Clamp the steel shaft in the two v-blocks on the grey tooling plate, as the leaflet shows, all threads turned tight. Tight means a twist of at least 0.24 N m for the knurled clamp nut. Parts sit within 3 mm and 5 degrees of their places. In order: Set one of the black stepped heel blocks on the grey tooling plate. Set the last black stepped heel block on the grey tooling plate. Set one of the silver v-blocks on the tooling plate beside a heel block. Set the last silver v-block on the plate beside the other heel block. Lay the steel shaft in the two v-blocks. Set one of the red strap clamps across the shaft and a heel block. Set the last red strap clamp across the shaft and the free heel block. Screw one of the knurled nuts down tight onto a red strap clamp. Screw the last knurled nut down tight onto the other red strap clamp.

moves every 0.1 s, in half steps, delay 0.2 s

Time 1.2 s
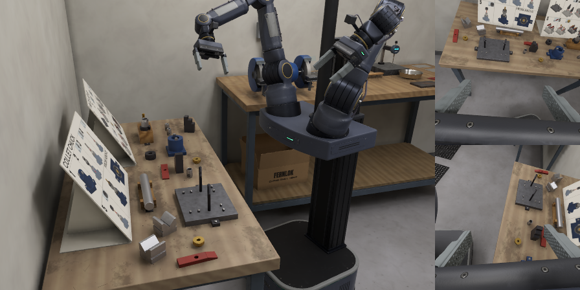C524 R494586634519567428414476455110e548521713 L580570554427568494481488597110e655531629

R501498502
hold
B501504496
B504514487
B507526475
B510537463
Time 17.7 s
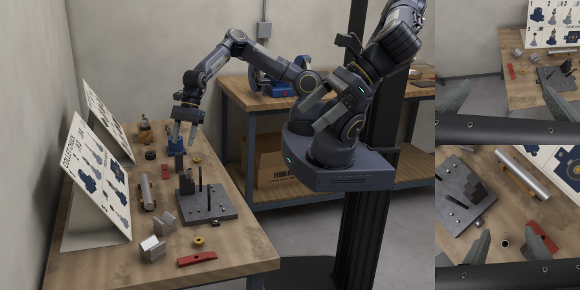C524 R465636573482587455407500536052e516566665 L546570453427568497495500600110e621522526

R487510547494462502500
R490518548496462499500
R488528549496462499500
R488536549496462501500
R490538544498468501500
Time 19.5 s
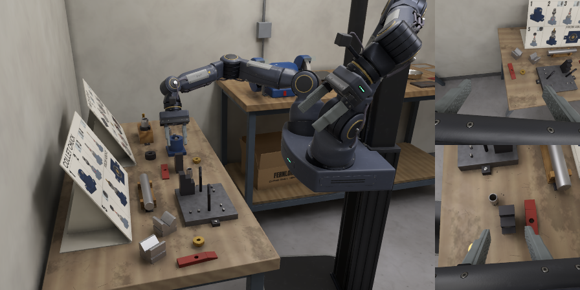C524 R459648595512584447402500478052e513590674 L546570453427568496495500600110e621522526

R501502497
R504516488
R506534476
R508546469
R510550469
R509542471
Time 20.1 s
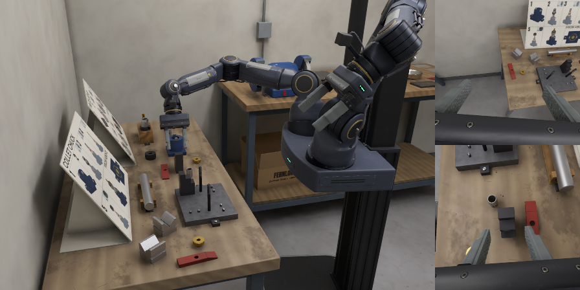C524 R460653591512584447402500478052e511593672 L546570453427568496495500600110e621522526

R507532478
R505518490
hold
hold
R503498501498500501460
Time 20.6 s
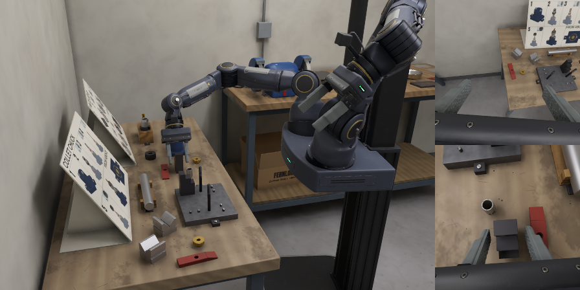C524 R461662585512584447402500478052e510598669 L546570453427568496495500600110e621522526

R502498499498500501460
R502498499500500500460
hold
R501500502
R501500502500500500460
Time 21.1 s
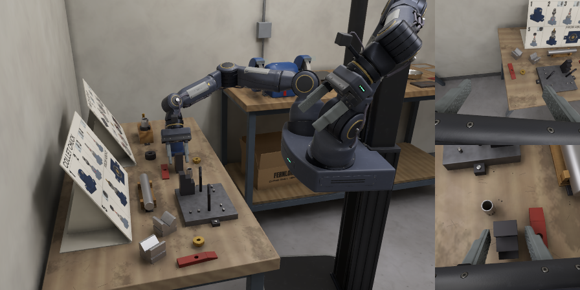C524 R461662585512584447402500478047e510598669 L546570453427568496495500600110e621522526

hold
hold
R501494502
R501476502
R501448502
R502418499
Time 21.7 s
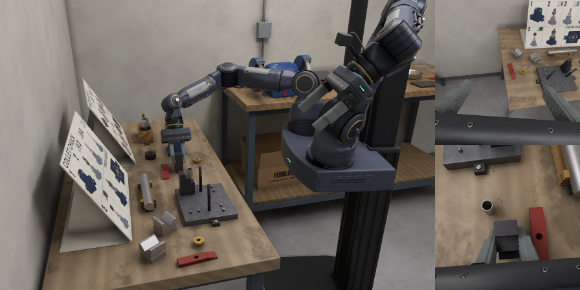C524 R461662585512584447402500478028e510598669 L546570453427568496495500600110e621522526

R503398501
R504390494498504501500
R505396483500510500500
R510418462500520500500
R512440445498530501500 L503500501
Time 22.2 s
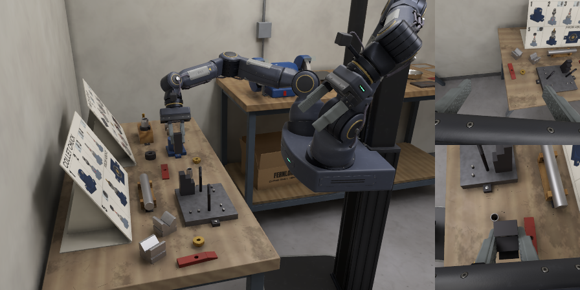C524 R461639584511584447402500480028e511586670 L546570453427568496495500600110e621522526

R515464435498536501500
R513480436500536500500e504456469
R514490438500536500500e503456463
R514494438500538500500e504456458
R514494438498538501500e505456449
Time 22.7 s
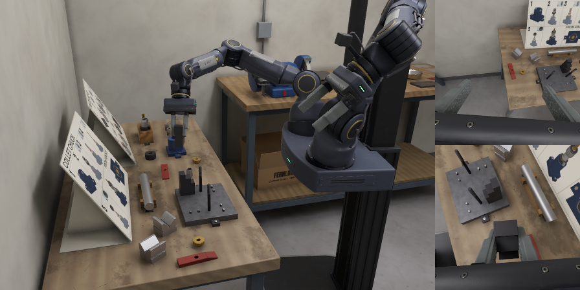C524 R464628568495584446400500510028e513573664 L546570453427568496495500600110e622522526

R514494440498536501500
R514494440500536500500
R514492440501536502500
R514494440501536502500
R515494441500536500500
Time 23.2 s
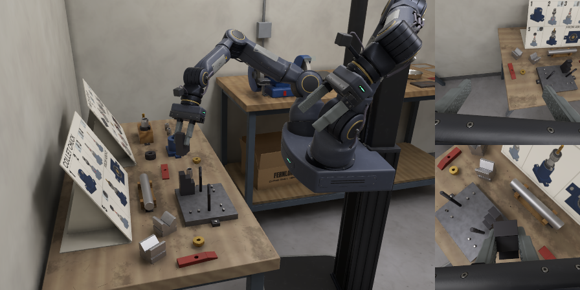C524 R467628550477584451410500543028e514562649 L546570453427568496495500600110e622522526

R514494440498536501500
R515494441499536503500
R517494441500538500500
R515492441500538500500
R515494441501538502500
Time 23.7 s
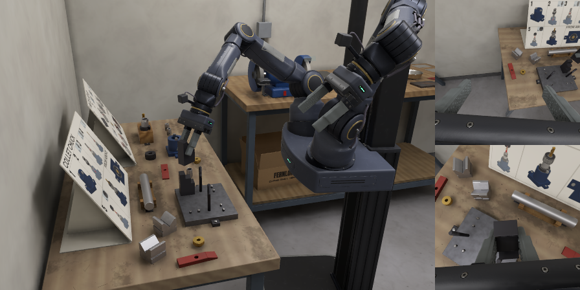C524 R471628533461584462429500571028e519553627 L546570453427568496495500600110e622522526

R516494443499536503500
R517498441498536501500
R517506443500536500500
R518524444500534500500
R516544450499530503500
